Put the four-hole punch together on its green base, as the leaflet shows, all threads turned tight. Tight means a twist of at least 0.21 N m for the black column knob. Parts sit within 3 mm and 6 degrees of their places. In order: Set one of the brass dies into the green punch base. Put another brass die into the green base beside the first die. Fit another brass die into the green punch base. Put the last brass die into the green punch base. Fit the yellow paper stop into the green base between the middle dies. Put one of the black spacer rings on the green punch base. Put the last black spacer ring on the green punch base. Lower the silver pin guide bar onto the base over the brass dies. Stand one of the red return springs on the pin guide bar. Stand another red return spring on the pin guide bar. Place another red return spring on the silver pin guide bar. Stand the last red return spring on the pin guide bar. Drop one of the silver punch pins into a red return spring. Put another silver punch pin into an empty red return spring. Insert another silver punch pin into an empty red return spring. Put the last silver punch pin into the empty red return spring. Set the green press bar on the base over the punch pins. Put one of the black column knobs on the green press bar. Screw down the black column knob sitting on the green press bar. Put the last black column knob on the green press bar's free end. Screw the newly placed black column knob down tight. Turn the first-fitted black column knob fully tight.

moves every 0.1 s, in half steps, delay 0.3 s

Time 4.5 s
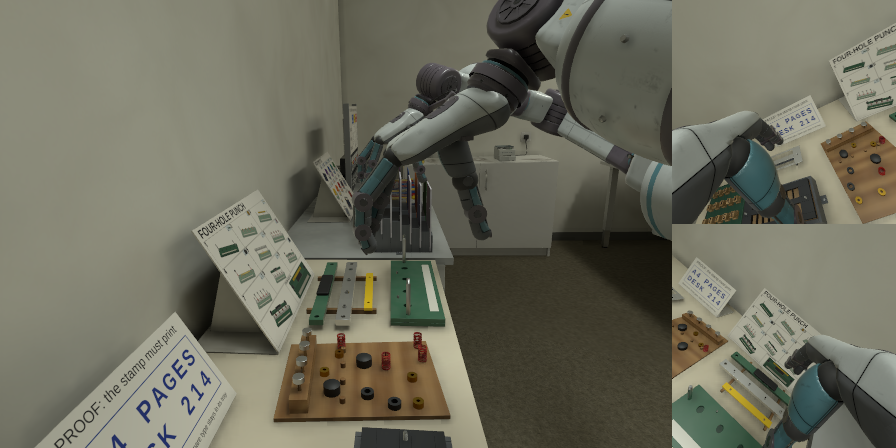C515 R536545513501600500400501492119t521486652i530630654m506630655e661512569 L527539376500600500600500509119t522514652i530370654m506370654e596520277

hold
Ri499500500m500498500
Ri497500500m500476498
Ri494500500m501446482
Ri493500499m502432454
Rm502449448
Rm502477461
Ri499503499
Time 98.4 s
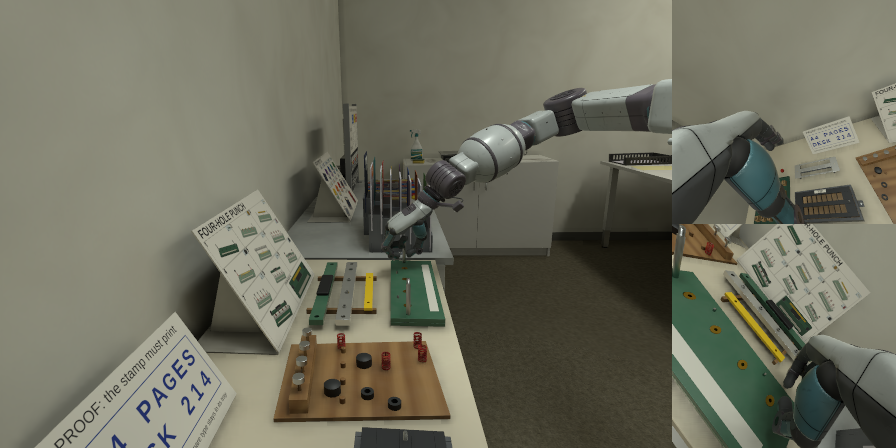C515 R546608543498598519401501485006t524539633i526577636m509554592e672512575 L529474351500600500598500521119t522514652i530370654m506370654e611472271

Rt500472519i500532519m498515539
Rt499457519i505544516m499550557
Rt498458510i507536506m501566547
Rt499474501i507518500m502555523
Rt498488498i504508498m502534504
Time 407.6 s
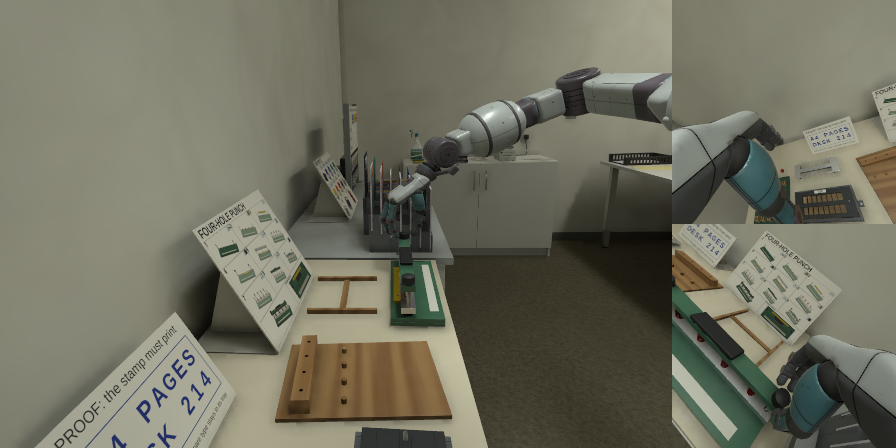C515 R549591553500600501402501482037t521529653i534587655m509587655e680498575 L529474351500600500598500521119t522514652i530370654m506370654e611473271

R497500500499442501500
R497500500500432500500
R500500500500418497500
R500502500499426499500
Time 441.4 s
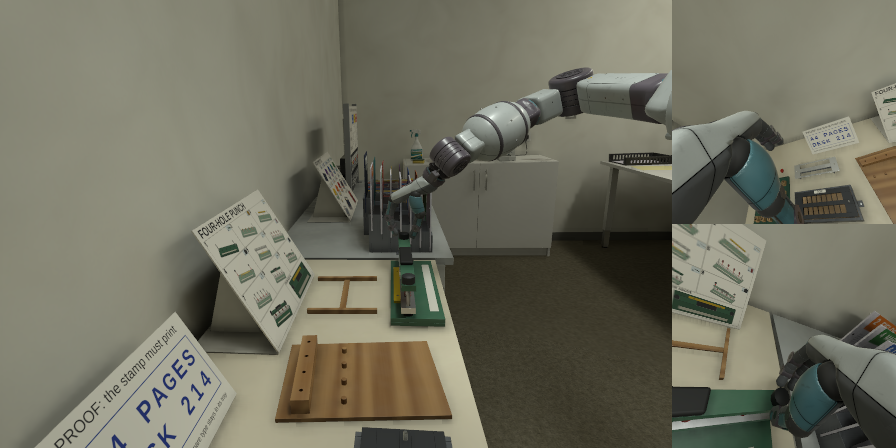C515 R549591553498600502420497560035t524532653i534583653m510590655e674498575 L529474352500600500598500521119t522514652i530370654m506370654e611473272

Ri501498500
hold
hold
R500480500
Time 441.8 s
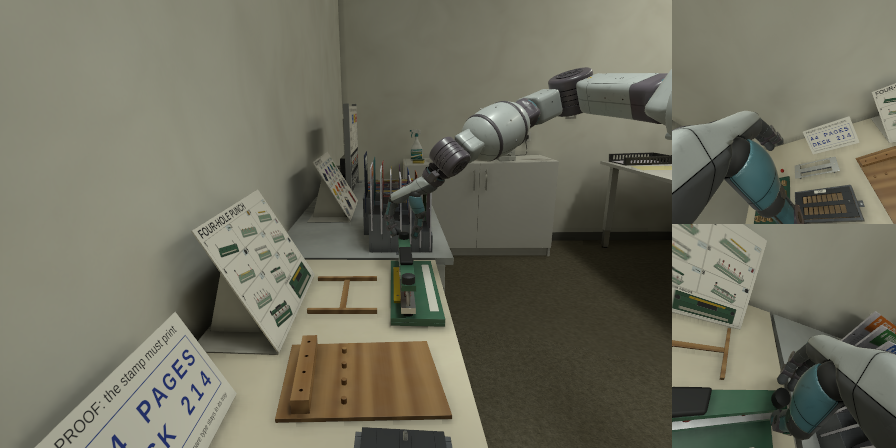C515 R549591552498600502420497560040t521528653i533589655m509588655e674498575 L529474351500600500598500521119t522514652i530370654m506370654e611473272

R500462494500498500500t500499500i500501500m500501500
R496456466500488500500
R494466434500478500500
R490476407500470500500t500499500
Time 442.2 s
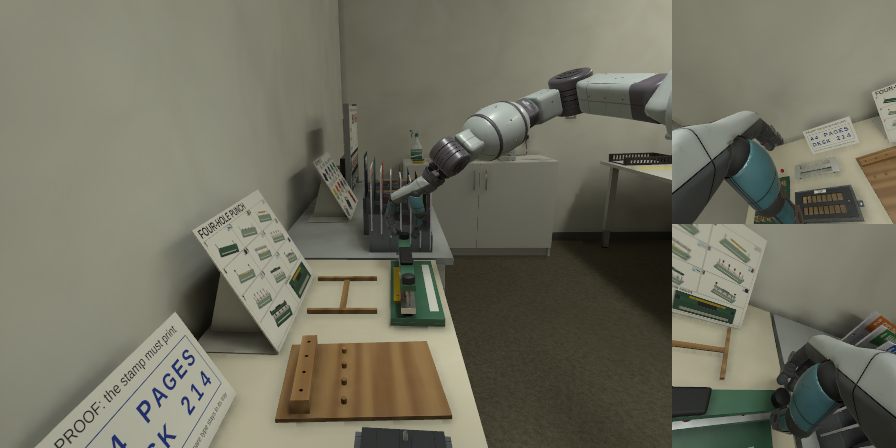C515 R549590552498600501420498560039t522528654i534588655m509588655e674497575 L529474352500600500598500521119t522514652i530370654m506370654e611473272

R487482396499466499500
R485488389499462499500
R485490389499462499500
R488490389499462499500
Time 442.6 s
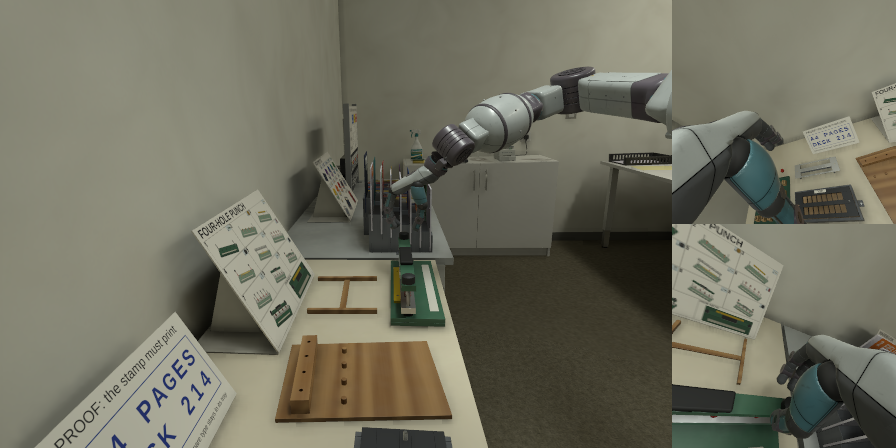C515 R548582540498600502412497548041t521527654i534589655m509589655e674497575 L529474351500600500598500521119t522514652i530370654m506370654e611473272

R488492389499462499500
R486494387500462500500
R485496389500464500500e443576481
R485498389499464499500
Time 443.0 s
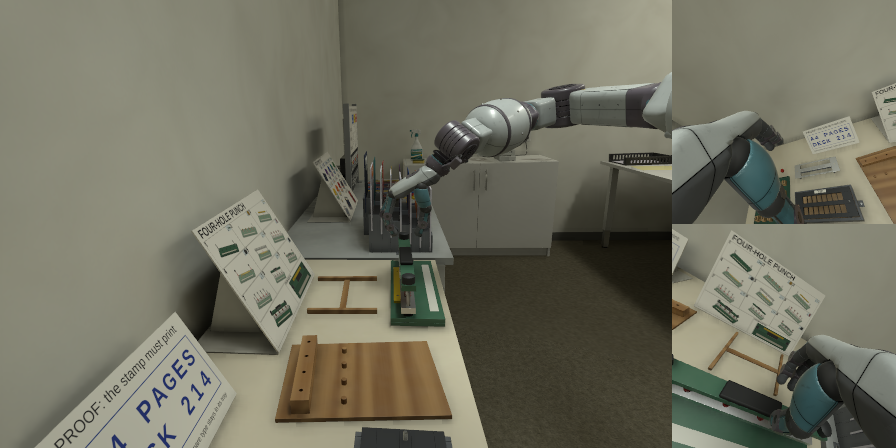C515 R545580517499600501403498522041t521527654i534589655m509589655e667509574 L529474352500600499598500521119t522514652i530370654m506370654e611473272

R486498387499462499500
R488504389499462499500
R488506397500466500500
R490516427500476500500
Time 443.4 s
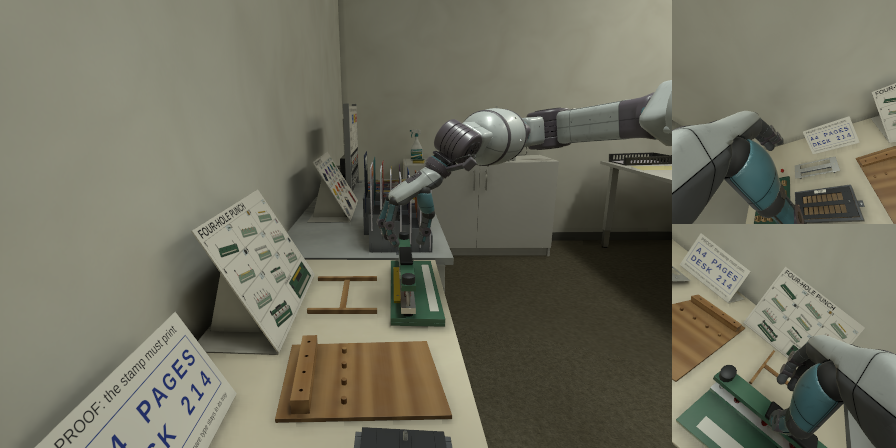C515 R542579496499600501400499499042t521527654i534589655m509589655e655525571 L529474352500600499598500521119t522514652i530370654m506370654e611473272

R493524458500486500500
R498520484499494499500
R501508496
hold
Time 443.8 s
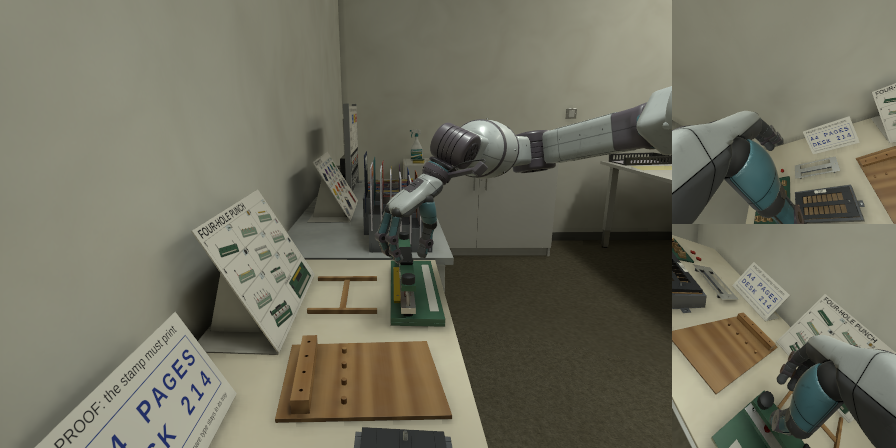C515 R539581472499600501404500471042t521527654i534589655m509589655e643539563 L529474351500600499598500521119t522514652i530370654m506370654e611473272

hold
R499514499
R496528499t500502500i500498500m500498500
R496532499t500505499m500498499
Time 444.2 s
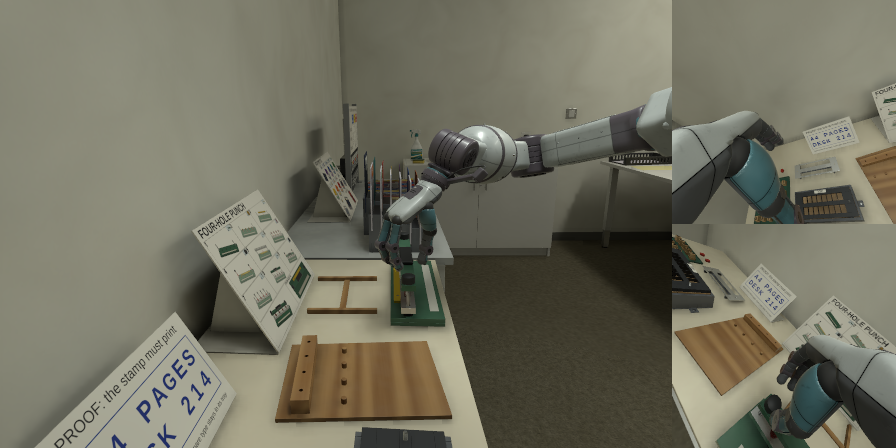C515 R539583470500600500405500469042t521527654i534589655m509589655e642541562 L529474352500600499598500521119t522514652i530370654m506370654e611473272

R497526500t500502500m500498500
R500524500
R500522500t500499500
R500512500
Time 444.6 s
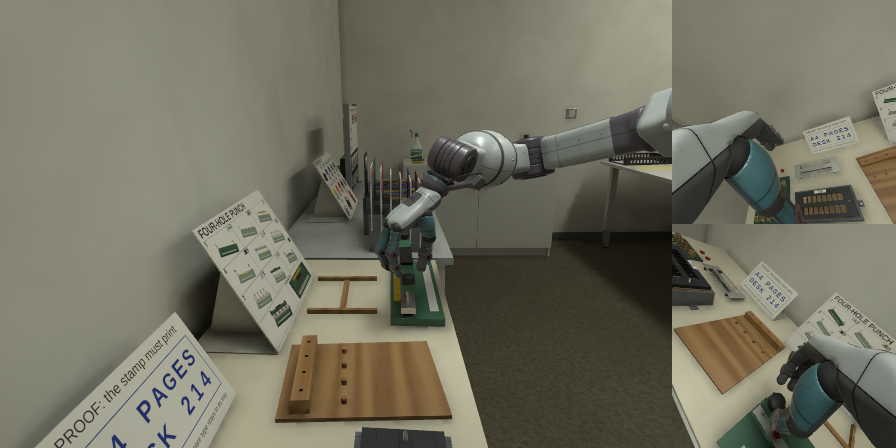C515 R538587470500600500405500469039t521528653i534588655m509588655e642543562 L529474351500600500598500521119t522514652i530370654m506370654e611473272

R500504500
hold
hold
R500500500500470500500e499458513
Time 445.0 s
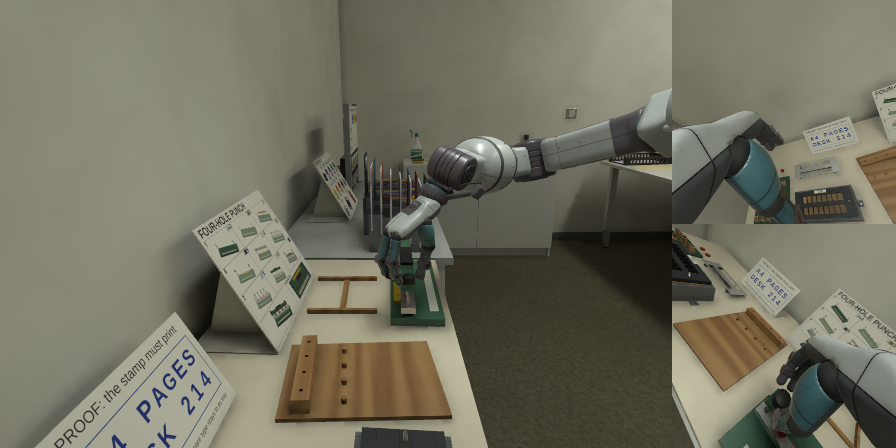C515 R538592470500600500405500469037t521529653i534587655m509587655e642544562 L529474352500600500598500521119t522514652i530370654m506370654e611473272

R500500500500440500500e496432518
R497496503500430500500e493442513
R499500501499430501500
R500500500499428501500
R500500500499426499500
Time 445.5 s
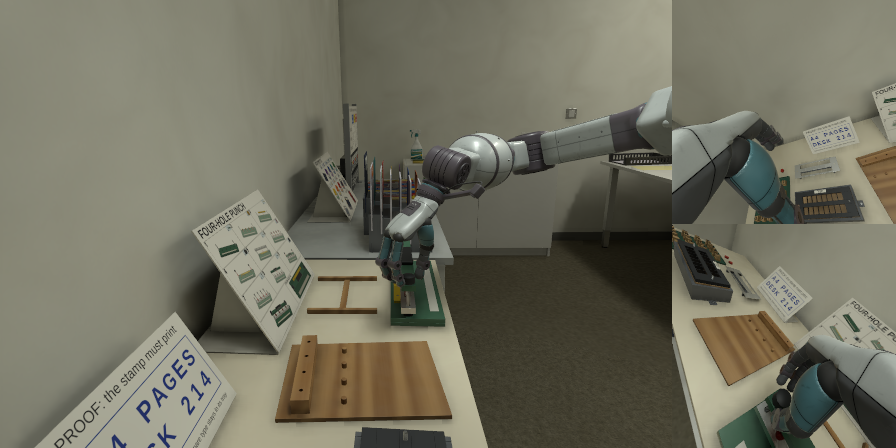C515 R538592470500600501413500450037t521529653i534587655m509587655e642537564 L529474351500600500598500521119t522514652i530370654m506370654e611473272

R499498499500422497500e454514475
R499500499500416497500
R499500499501408499500
R499500499501398499500e417530442
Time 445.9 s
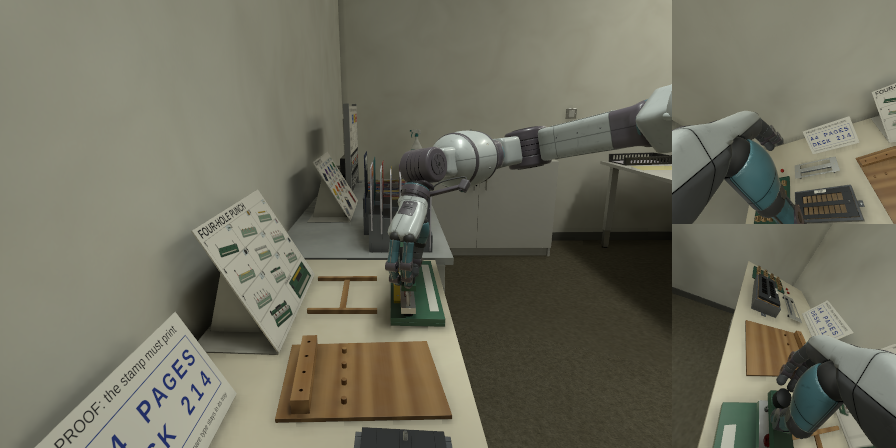C515 R538592470499600501450500414037t521529653i534587655m509587655e638536562 L529474352500600499598500521119t522514652i530370654m506370654e611473272

R499500499501390499500
R497500497503388497500
R498500496504388498500e406510421
R500498497504388498500
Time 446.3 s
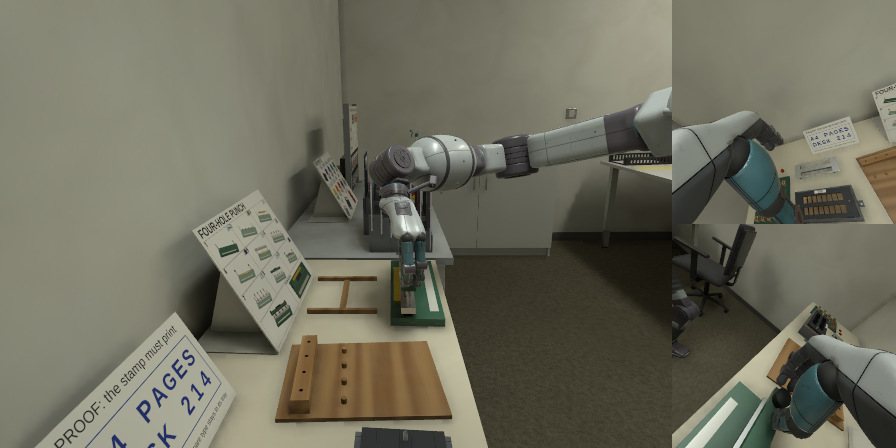C515 R538592470499600500513500401037t521529653i534587655m509587655e625541554 L529474352500600499598500521119t522514652i530370654m506370654e611473272

R499498499504404498500t500502500i500497500m500497500
R499498499506446497500t500505500i500495500m500495500
R500498500504482498500i500495500m500494500
Rt500504500i500495500m500494500
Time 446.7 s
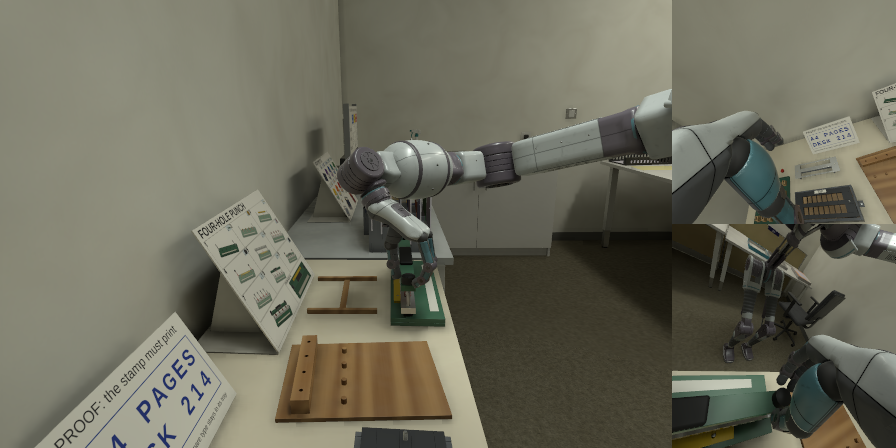C515 R538592470498600499575500434037t522529653i534587655m509587655e607544540 L529474352500600499598500521119t522514652i530370654m506370654e611473272

Rt500504500i500495500
R500500500501500499500
Rt500501500i499499500
Rt500506498i499497499m499496498
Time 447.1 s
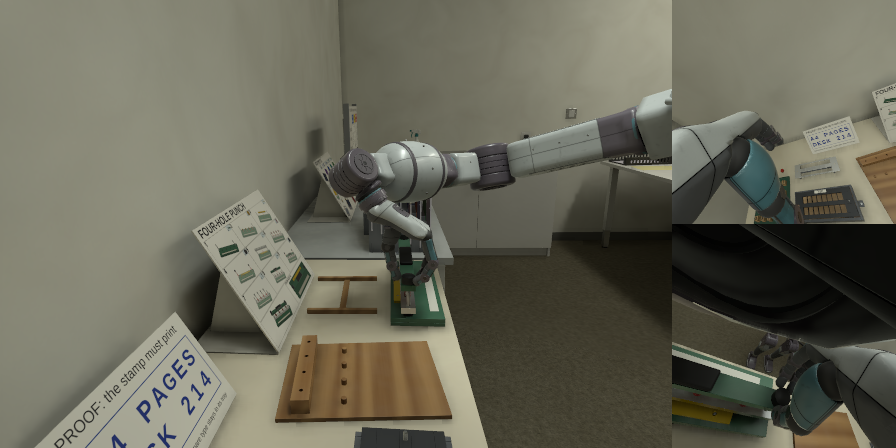C515 R538592470499600499593501463027t522534653i534582655m509581655e603544535 L529474352500600500598500521119t522514652i530370654m506370654e611473272

Rt501511497i499495498m499494497
Rt501512497i499494498
R500500500500518500500t501513497i499493498m500493498e509486514
R501500499500560500500
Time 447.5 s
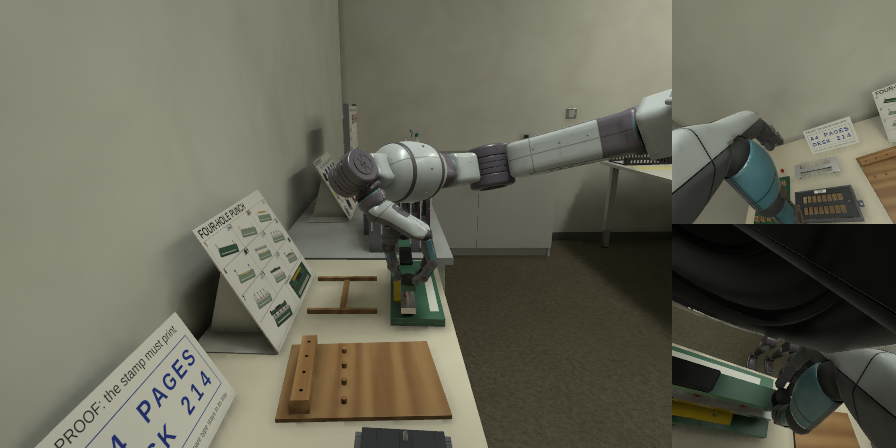C515 R538592470500600500593500463023t522535653i534579655m509578654e602544535 L529474351500600500598500521119t522514652i530370654m506370654e611473272

R501500499499596501500e562490562
R501500501497612500500m500495498
R501498501496614502500
R500500500496614502500t502511498i499495499m500496499e596476579
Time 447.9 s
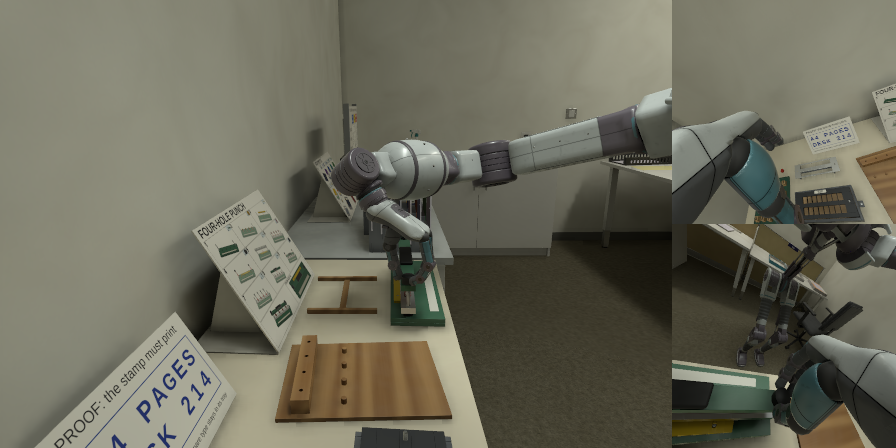C515 R538592470500600501579501439021t521536653i534578654m509577654e605542538 L529474351500600500598500521119t522514652i530370654m506370654e611473272

R500500500496610502500t503510498i499496499
R501498499494600503500t503509498
R501498499494590503500t503508498i499496499m500496499
R501498499494582503500t503507498i499497499m500497499
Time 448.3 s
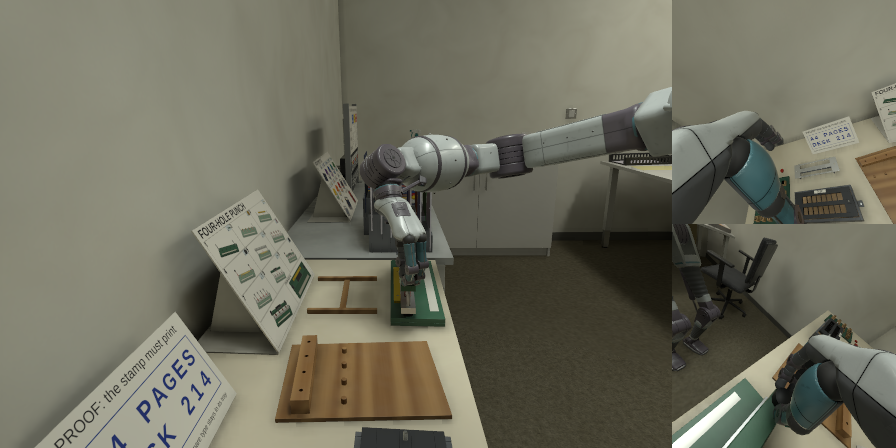C515 R538592470501600502509502400021t520536653i534578654m509577654e622539553 L529474352500600500598500521119t522514652i530370654m506370654e611473272

R500500497496576502500t503506499
R500498497497572503500i499498499m499498499
R501498499499572501500t503508499m499497499
R501500499499572501500t503509498i500497499e516510504
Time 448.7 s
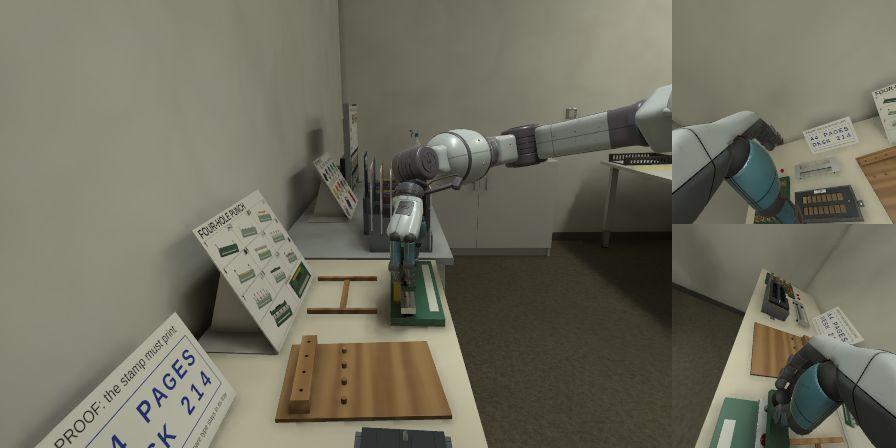C515 R538592470501600501448501415022t520535653i534578654m509577655e636534562 L529474352500600500598500521119t522514652i530370654m506370654e611473272

R500500497499574501500
R500500497500576503500
R500500497500582503500t504508498
R498498496500586503500i499496499
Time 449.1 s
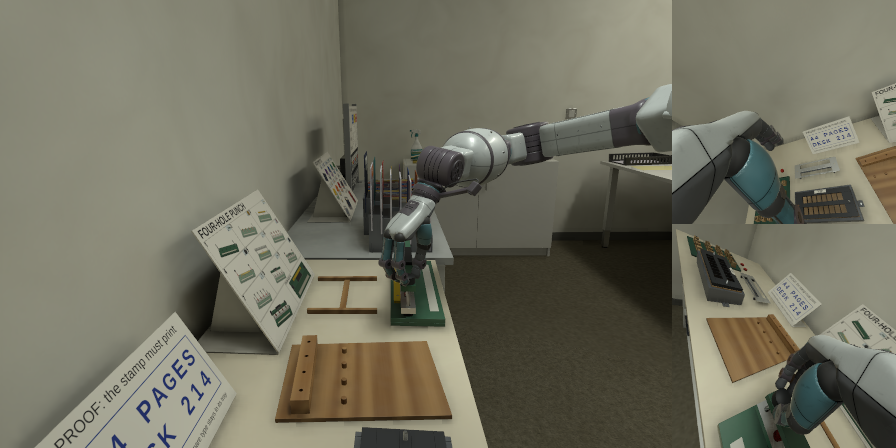C515 R538592470501600500412501452022t520536653i534578654m508577655e641533564 L529474352500600500598500521119t522514652i530370654m506370654e611473272

R498500496501596501500
R497500497501606499500e421566435
R499498499503580500500t502503500i500498500m500499500
R498498496504538501500t500499500i500501500m500501500
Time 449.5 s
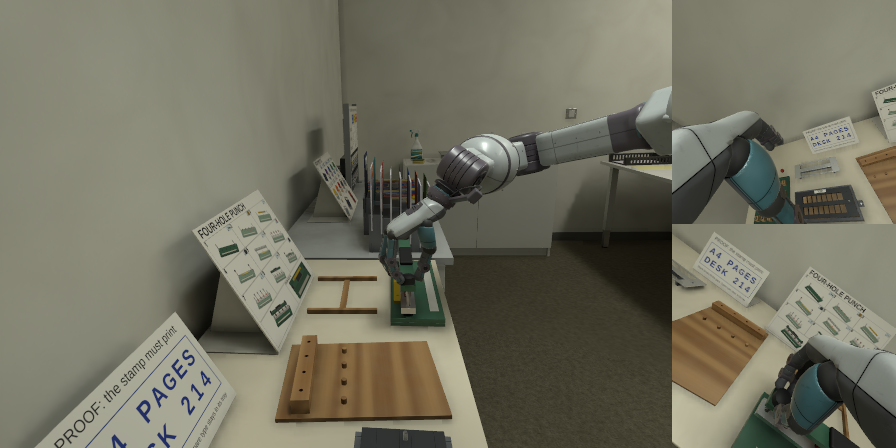C515 R538592470500600499400500510021t520536653i534578654m508577655e637539561 L529474352500600499598500521119t522514652i530370654m506370654e611473272

hold
Ri500502500m500501500
Rt501500500i500502500m500501500
Rt500498500i500503500m500502500
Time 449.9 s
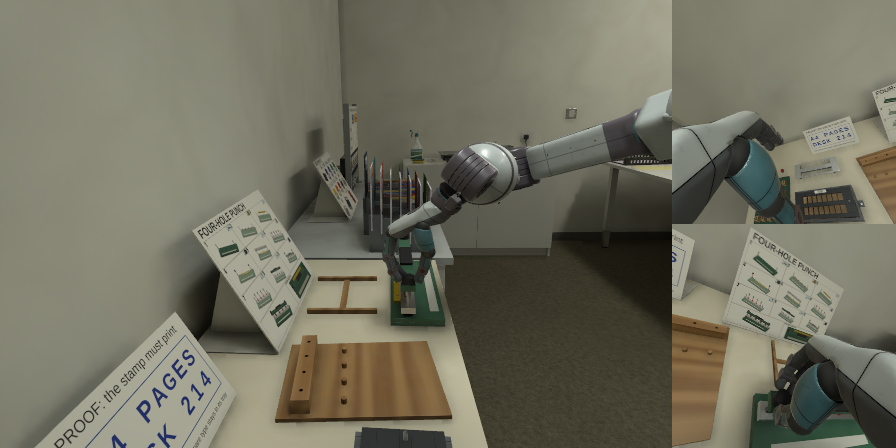C515 R538592470499600499415500553024t519534653i534578654m508578655e626549552 L529474351500600500598500521119t522514652i530370654m506370654e611473272

Rt500494500i500506500m500507500
Rt501494500m500508499
Rt501497500i500504500
Rm501502500
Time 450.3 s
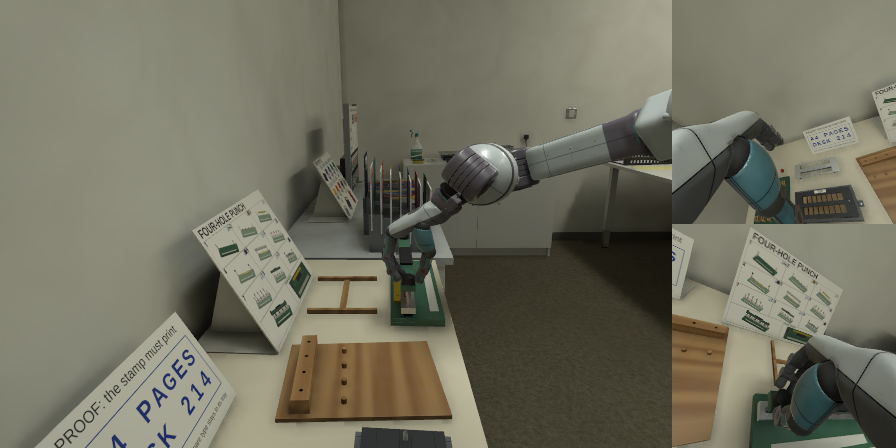C515 R538592470499600500415500553027t520533653i534581654m508580655e626549551 L529474352500600500598500521119t522514652i530370654m506370654e611473272

Rt501501500
hold
hold
R499500501500458500500
R499500501501414499500
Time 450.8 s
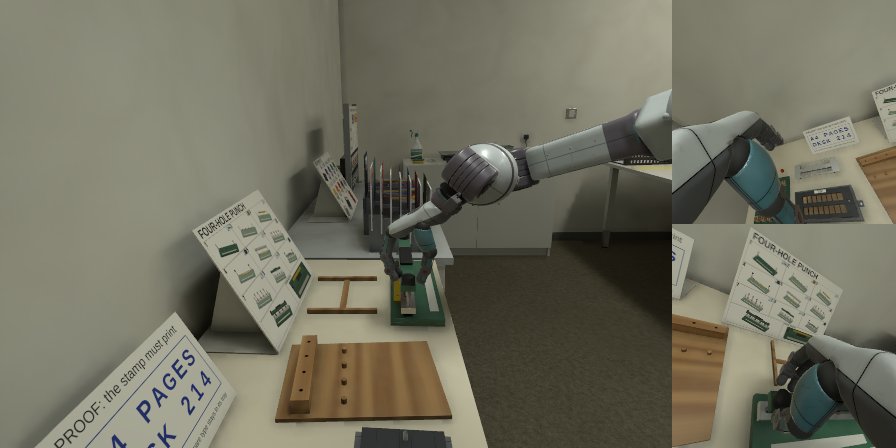C515 R538592470499600500415500553037t521529653i534586654m509587655e626549551 L529474352500600500598500521119t522514652i530370654m506370654e611473272

R503498503500398500500
R503498503499402501500e562436551
R500498503496410502500
R497498500496420502500
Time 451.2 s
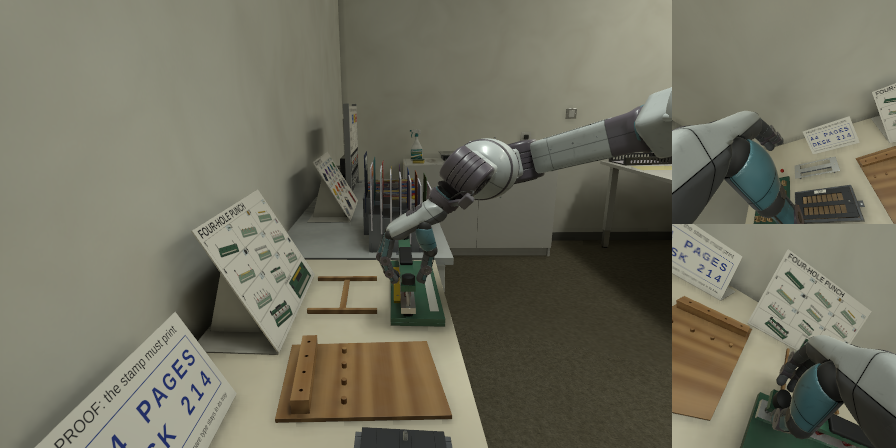C515 R538592470501600502401501517037t521529653i534586654m509587655e631544556 L529474351500600500598500521119t522514652i530370654m506370654e611473271

R497498500496426502500e513466512
R497500500497428500500
R499498501497428500500
R500500500497428500500
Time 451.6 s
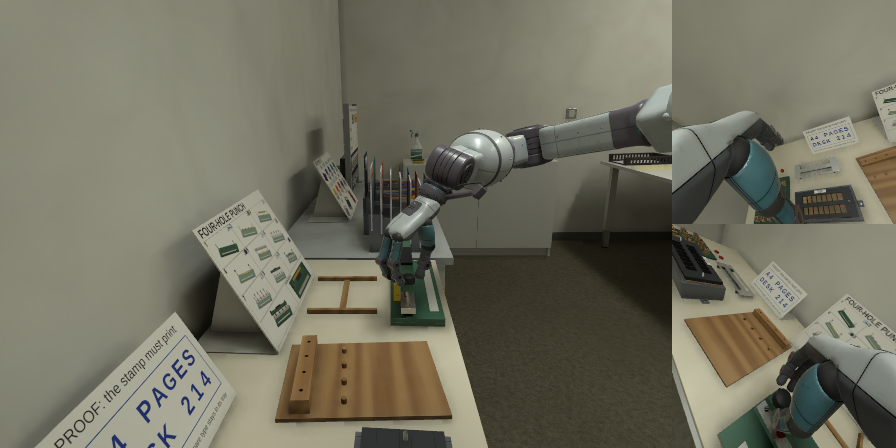C515 R538592470500600502408501462037t521529653i534586654m509587655e641534564 L529474352500600500598500521119t522514652i530370654m506370654e611473272

R499500501499426499500
R497500500499424499500
R499500499499418499500
R499500499501408499500e428528453
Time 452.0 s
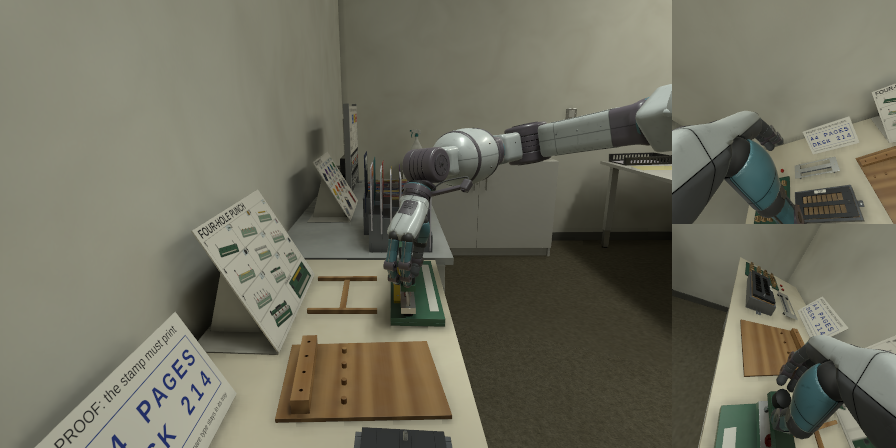C515 R538592470499600501445500417037t521529653i534586654m509587655e639532564 L529474352500600500598500521119t522514652i530370654m506370654e611473272

R499500499501398499500
R497500497501394499500
R497500497503406497500
R497500497503444497500
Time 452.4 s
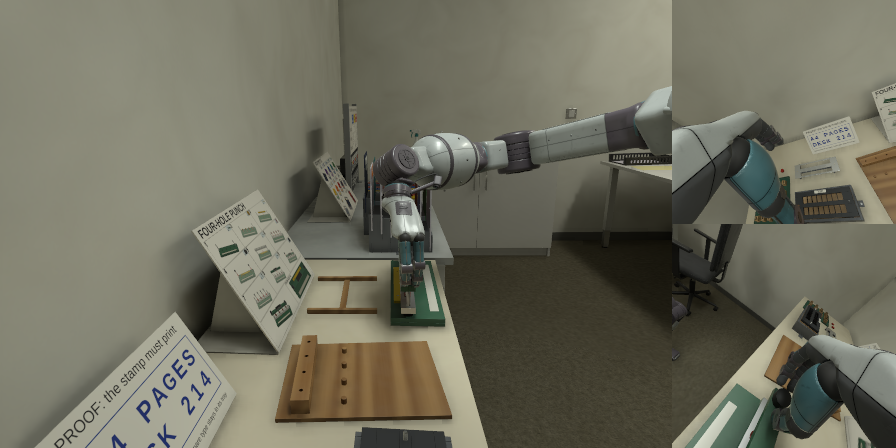C515 R538592470499600500495500400037t521529653i534586654m509587655e629538558 L529474352500600499598500521119t522514652i530370654m506370654e611473272

hold
R503498500
hold
hold
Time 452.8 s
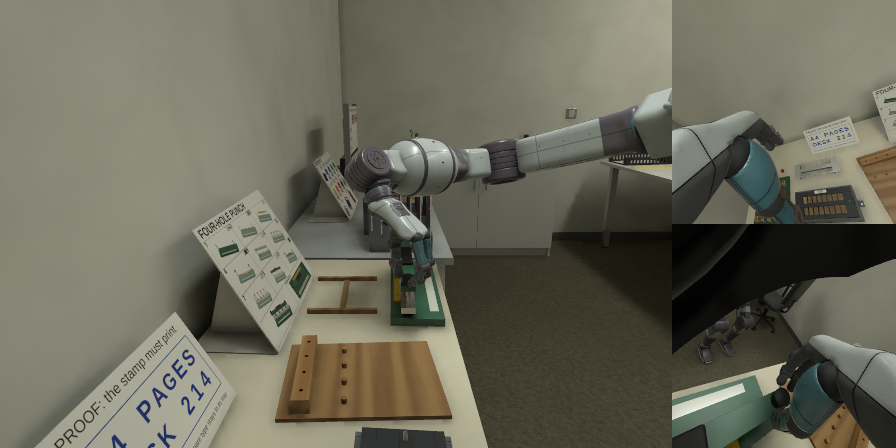C515 R538592470500600499554499416037t521529653i534586654m509587655e615542546 L528475351500600500598500521119t522514652i530370654m506370654e611473272

R497502500499500499500
R497502500497500497500t500502500i500498500m500497500
Rt500505500i500496500m500495500
R501500501499500499500m500495500
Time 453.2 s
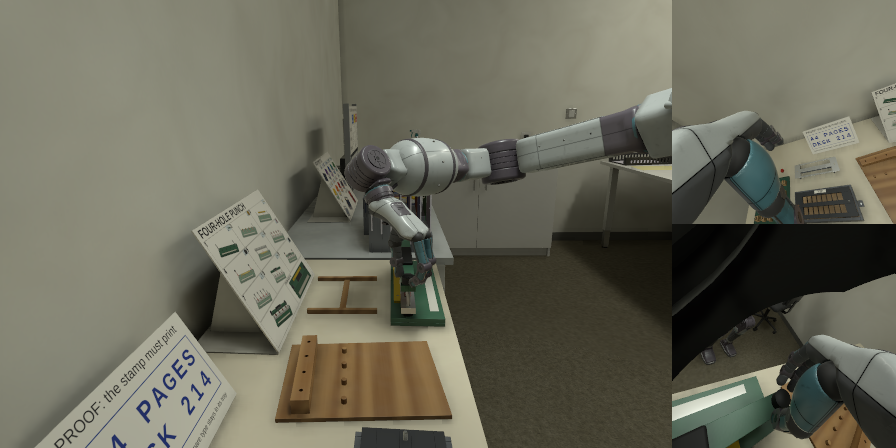C515 R538591470500600500554500416037t521529653i534586654m509587655e614542546 L529474352500600500598500521119t522514652i530370654m506370654e611473272

Rt500504500i500496500m500494500
Rt500504500i500496500m500494500
Rt500499500i500496500m500494500
Ri500496500m500494500
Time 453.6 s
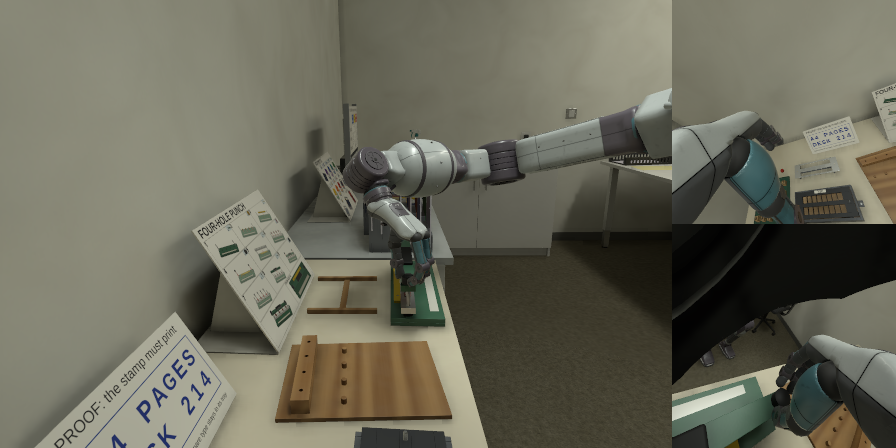C515 R538592470501600498554498416029t521533653i534583654m509583655e614543546 L529474352500600500598500521119t522514652i530370654m506370654e611473272

Ri500496500m500500499
Ri499495500
Rt501509498i499498499m499495498
Rt502518496i498494498m499490497
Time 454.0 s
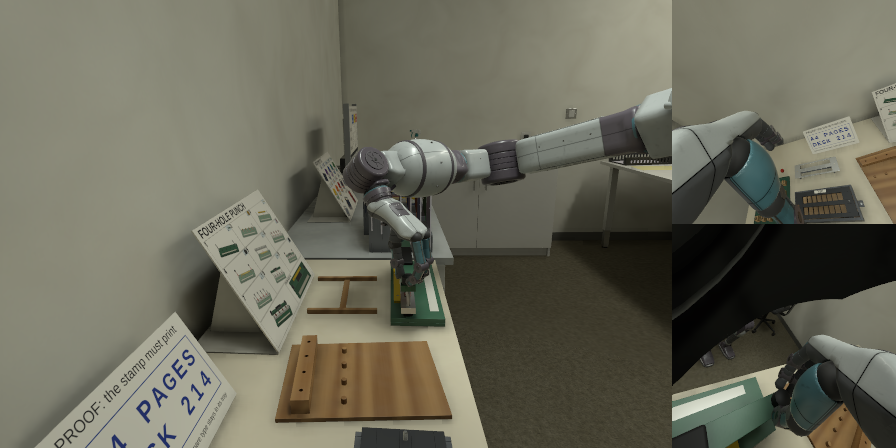C515 R538592470501600498554497416025t521532653i534578654m510577655e614543546 L529474351500600500598500521119t522514652i530370654m506370654e611473272

Rt502522494i498492496m499488496
Rt502519495i499491497
hold
hold
R500502500500512500500e507492510
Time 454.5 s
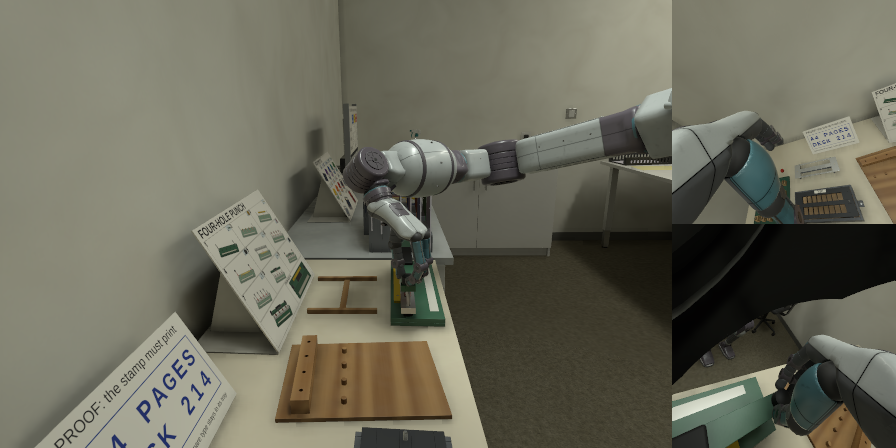C515 R538592470501600498554497416021t521535653i534577654m509576654e614543546 L529474352500600500598500521119t522514652i530370654m506370654e611473272

R500502500500522500500t501518495
R500502500500528500500t501520495i498491498m499489496
R500502500500528500500t503522494i498489497m499488495
R500502500499530501500t504525492i498489496m499486494
R500502500499530501500t505526492i498488496
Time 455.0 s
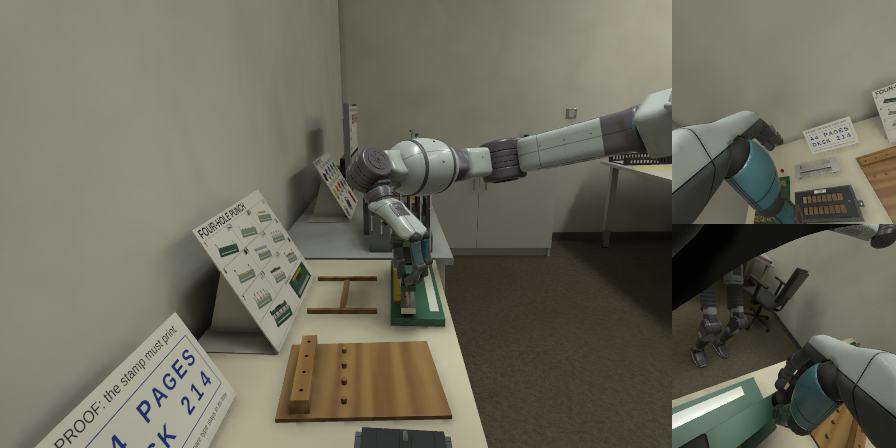C515 R538592470501600498546498411020t520535653i534577654m509575654e616542547 L529474352500600500598500521119t522514652i530370654m506370654e611473272

R500502500499528501500
R499502501499528499500
R500502500499530499500
R500502500499530501500
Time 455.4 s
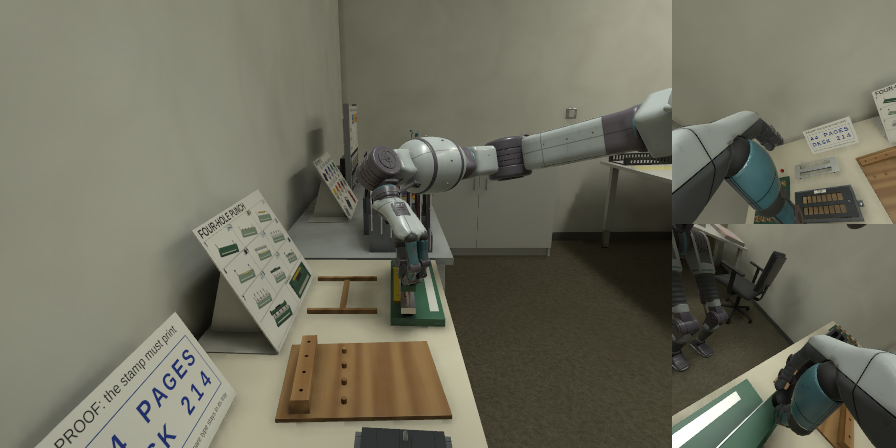C515 R538592470501600498526498403019t519536653i534575654m509575654e621541551 L529474352500600500598500521119t522514652i530370654m506370654e611473272

R500502500499528501500
R500502500499528501500t506527491e524484518
R500502500500528500500
R500502500500530500500
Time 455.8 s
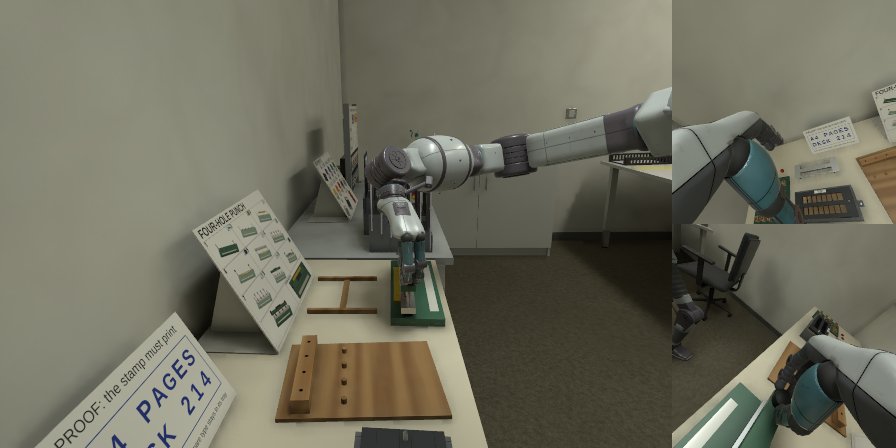C515 R538592470500600498505498400019t519536653i534575654m509575654e626540555 L529474352500600500598500521119t522514652i530370654m506370654e611473272

R500502500499530501500
R500502500499528501500
R500502500499528501500
R499502499500528500500t507526492m499485494
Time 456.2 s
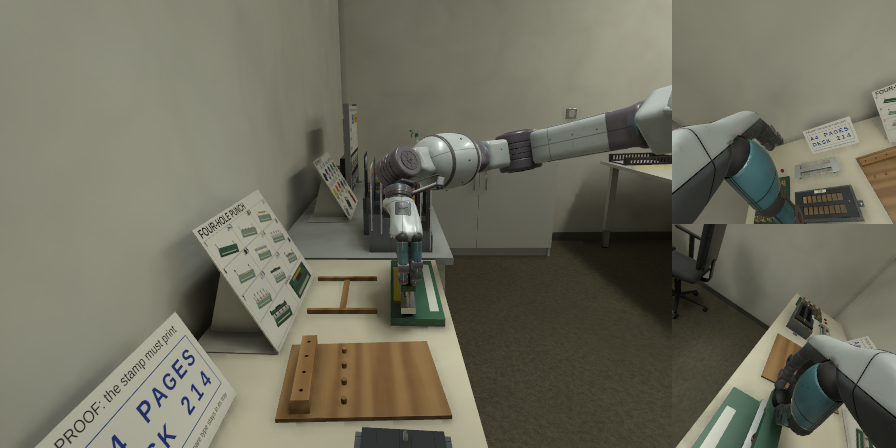C515 R538592470500600498484498401019t519536653i534576654m509575654e631537558 L529474351500600500598500521119t522514652i530370654m506370654e611473271

R500502500500530500500
R500502500499530501500
R500502500499528501500
R500502500500528500500
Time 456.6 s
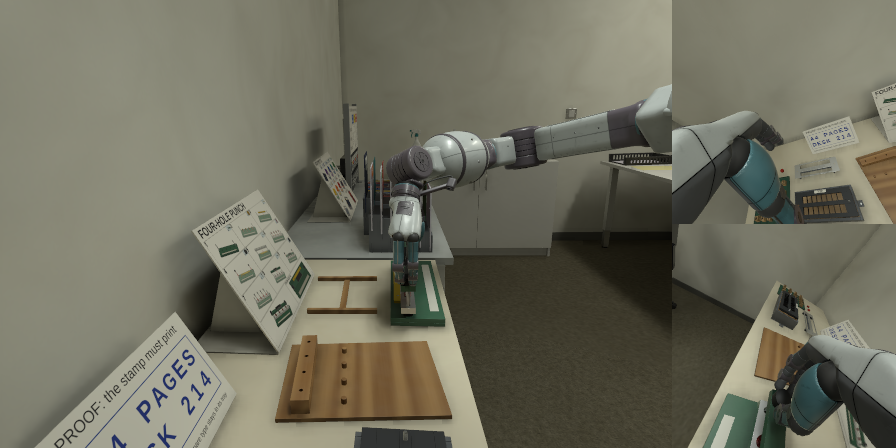C515 R538592470499600498464498407019t519536653i534576654m509575654e635535561 L529474352500600500598500521119t522514652i530370654m506370654e611473271

R500502500500528500500
R500502500499530501500
R501502499499530501500
R500502500500528500500
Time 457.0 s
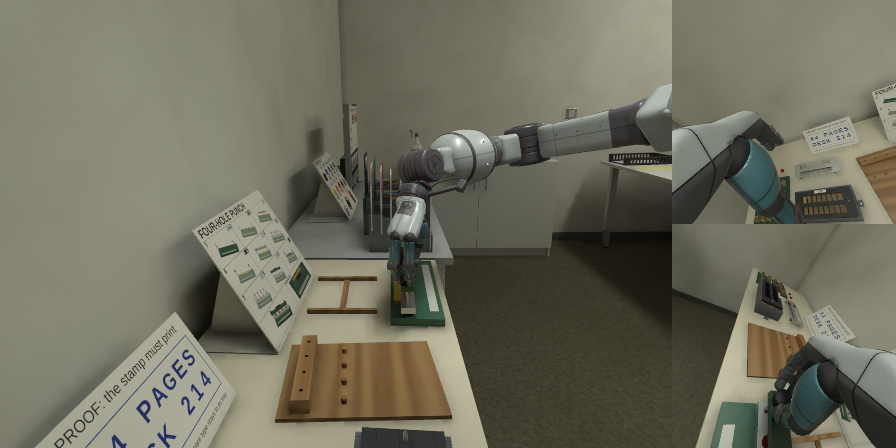C515 R538592470499600498446498416019t520536653i534576654m508575655e639533563 L529474352500600500598500521119t522514652i530370654m506370654e611473271

R500502500500528500500
R499502499500530500500e504492504
R500502497500530500500
R501502499500528500500t507527491i497489496m500485493
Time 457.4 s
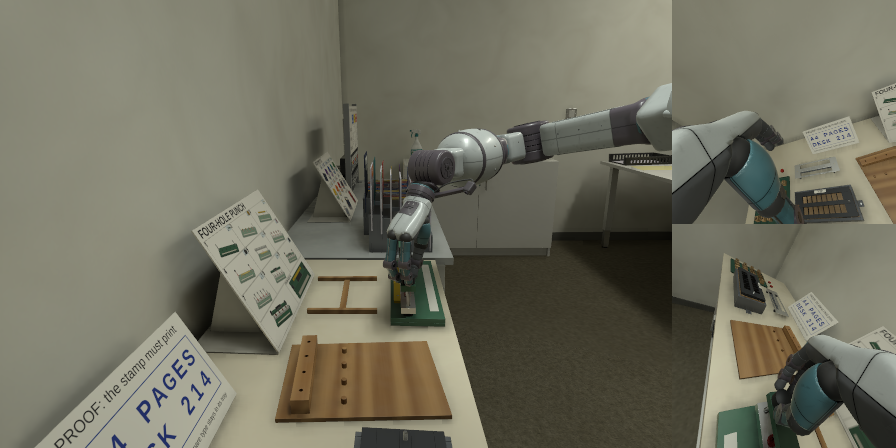C515 R538592470498600498430497429019t520536653i534576654m508575655e641532565 L529474352500600500598500521119t522514652i530370654m506370654e611473271

R500502500500528500500
R500502500500528500500
R500500497500518500500
hold
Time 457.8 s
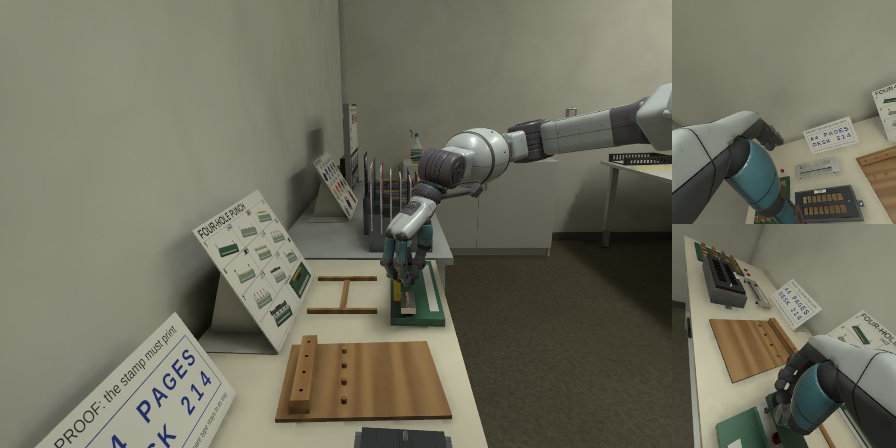C515 R538592470498600499416497445019t519536653i534576654m509575655e642531565 L529474352500600500598500521119t522514652i530370654m506370654e611473272

hold
R501502499500512500500
R501502499500524500500
R501502499500530500500
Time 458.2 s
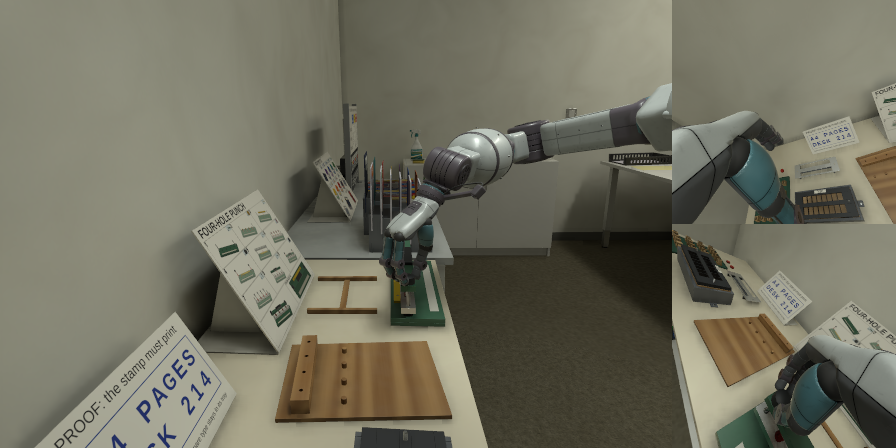C515 R538592470498600499411497454020t520535653i534576654m510575655e642531565 L529474352500600500598500521119t522514652i530370654m506370654e611473272

R500502497500530500500
R500502497500530500500
R500502497500528500500t508527491
R500502497501528501500
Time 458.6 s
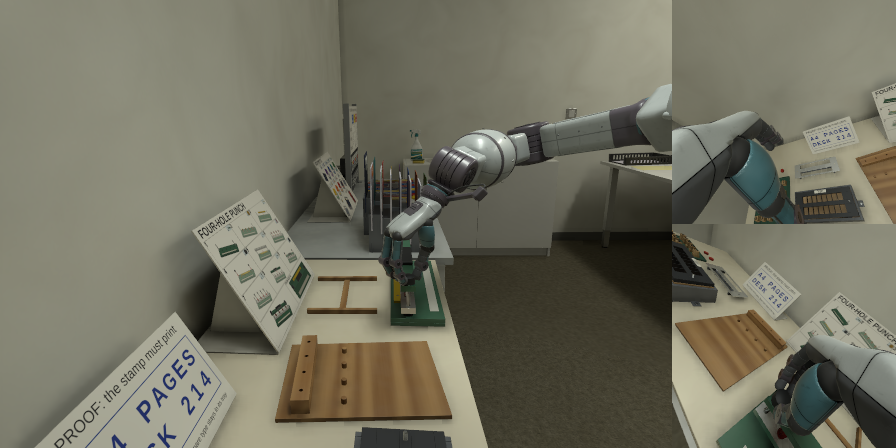C515 R538592470497600499405497469020t520535653i534576654m510575655e642532565 L529474352500600500598500521119t522514652i530370654m506370654e611473272

R500502497501530501500
R500502497500530500500
R500502497501530499500e479514488
R500502497501530499500
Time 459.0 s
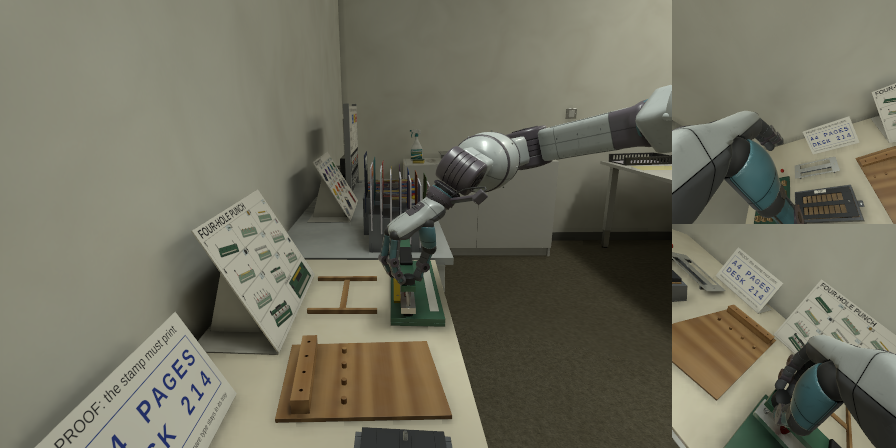C515 R538592470497600500401497489020t520535653i534576654m510575655e640535563 L529474352500600499598500521119t522514652i530370654m506370654e611473272

R500502497500528500500
R500502497500518500500
hold
hold
